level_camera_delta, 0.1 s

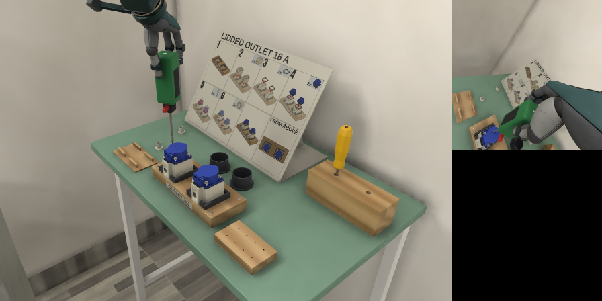R -125 309 808, 1 100 -1, 42 1 91, 36, tips 15 21 124, 23 70 126, 6 73 125. Base. Camera 608, 0 54 84, 100 -1 0

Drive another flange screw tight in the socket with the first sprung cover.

R485499503500498500485t502540485i499480494m500481493
